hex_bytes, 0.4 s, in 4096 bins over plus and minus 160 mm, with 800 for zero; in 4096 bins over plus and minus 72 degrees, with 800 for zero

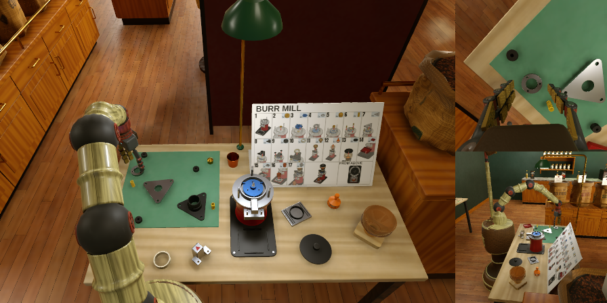R -421 1024 851, 0 100 -1, 78 -1 -63, 78. Base. Camera 1084, -1 75 67, 100 1 0

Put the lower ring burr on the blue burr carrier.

8088038657FF7FE80E688800800800
